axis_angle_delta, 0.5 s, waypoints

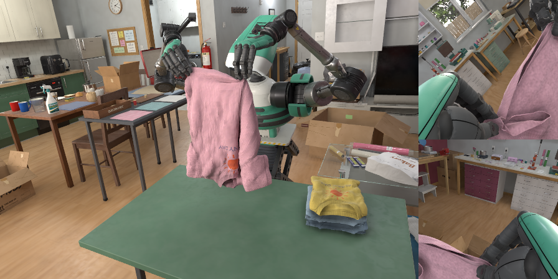R 587 -51 511, 11 58 -81, 96 14 23, 0, tips 13 36 125, 17 50 125, 5 49 126, -13 47 122, -28 49 109. L 582 124 491, 32 -19 -93, -81 46 -37, 0, tips 13 -40 125, 19 -53 126, 4 -52 126, -13 -47 122, -28 -49 109. Base. Camera 1428 480 628, -82 -47 -34, -47 88 -9

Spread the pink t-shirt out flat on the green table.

right position: 0.3 0.6 5.6; rotation: -0.60 -0.65 -0.46 11.1; gripper: 0.0; thumb: 0.4 2.5 -1.0; index: 0.2 -1.4 -0.6; middle: 0.0 -0.7 -0.4; ring: 0.0 0.0 0.0; little: 0.0 0.0 0.0
left position: 0.2 0.1 0.0; rotation: 0.08 0.08 0.99 4.4; thumb: 0.4 -2.4 -1.0; index: 0.2 1.5 -0.6; middle: 0.0 0.7 -0.4; ring: 0.0 -0.1 0.0; little: 0.0 0.0 0.0
base: 0.0 0.0 0.0
